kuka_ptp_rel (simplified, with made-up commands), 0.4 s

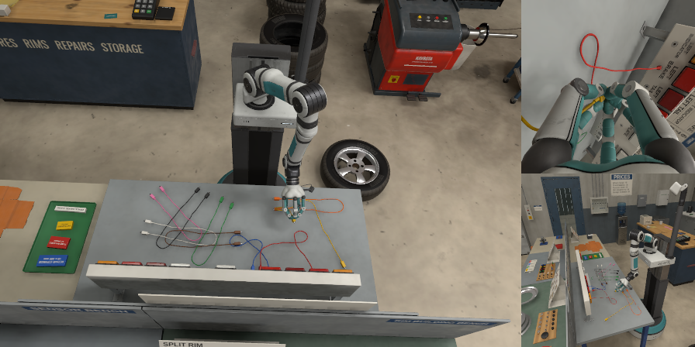R joints -34 56 132 24 -60 41, 502 187 965, 79 9 -61, 56 -53 64, 5, tips 0 -16 145, 6 -6 141, 5 4 141, -5 7 143, -15 2 144. Torso joints 895. Base. Camera 1206 5 2393, -55 1 -84, -3 100 4

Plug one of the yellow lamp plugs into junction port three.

PTP_REL {A1 14.18, A2 1.01, A3 2.97, A4 -7.95, A5 -5.40, A6 -0.11}
GRIP(0.0)
SET_thumb({thumb_x 0.0, thumb_y -6.9, thumb_z 7.0})
SET_index({index_x 8.2, index_y -2.6, index_z 8.4})
SET_middle({middle_x 5.1, middle_y 6.3, middle_z 9.3})
SET_ring({ring_x -5.8, ring_y 7.0, ring_z 9.9})
SET_little({little_x -9.1, little_y -3.2, little_z 9.1})
